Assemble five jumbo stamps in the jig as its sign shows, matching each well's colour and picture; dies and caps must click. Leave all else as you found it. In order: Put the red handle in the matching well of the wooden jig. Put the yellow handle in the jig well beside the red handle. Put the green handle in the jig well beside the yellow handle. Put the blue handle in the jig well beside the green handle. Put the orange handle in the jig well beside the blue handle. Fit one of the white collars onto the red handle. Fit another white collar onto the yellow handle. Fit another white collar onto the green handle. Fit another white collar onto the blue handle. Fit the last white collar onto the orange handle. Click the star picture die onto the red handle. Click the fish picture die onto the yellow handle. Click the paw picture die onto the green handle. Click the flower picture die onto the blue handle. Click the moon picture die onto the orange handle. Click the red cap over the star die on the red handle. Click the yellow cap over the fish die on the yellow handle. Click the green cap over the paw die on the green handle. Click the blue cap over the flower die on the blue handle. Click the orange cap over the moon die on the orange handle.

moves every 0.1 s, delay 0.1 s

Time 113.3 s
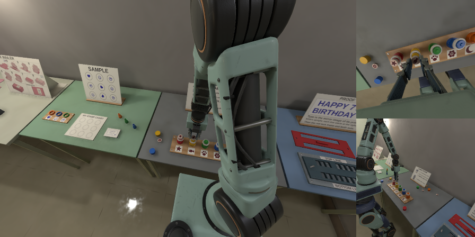C554 R525662335500600500598500480026e519512299

hold
hold
hold
R500505501
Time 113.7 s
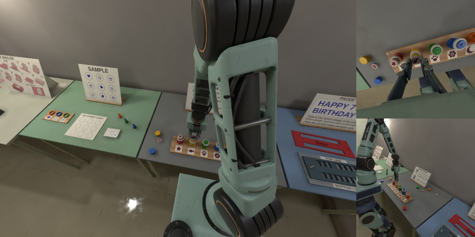C554 R525662335500600500598500480026e519512299

R500510501
R500510501
R500508501
R500510500
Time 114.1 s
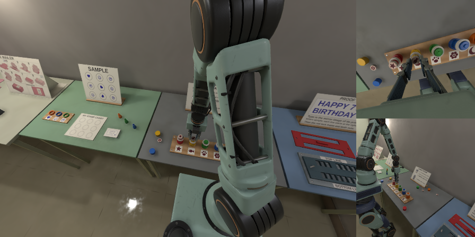C554 R525666336500600500598500480026e519515303

R500512500e499508509
R500514500e499509511
R500516500e501510512
R500512500e501506508
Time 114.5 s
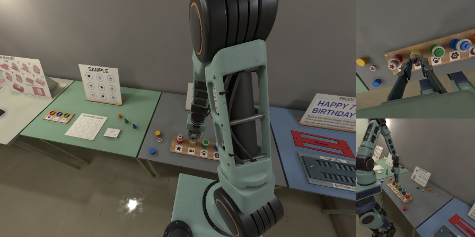C554 R525667336500600500598500480026e519515304

R500505500e500502502
R500499500e500498497
R500493500e499495493
R500492500e499495494
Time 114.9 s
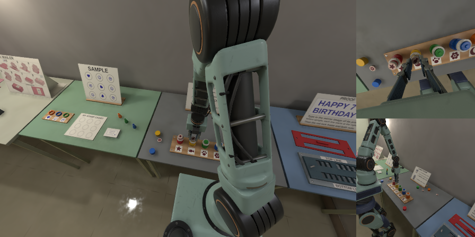C554 R526665335500600500598500480026e519514301

Re499497497
hold
hold
hold
hold
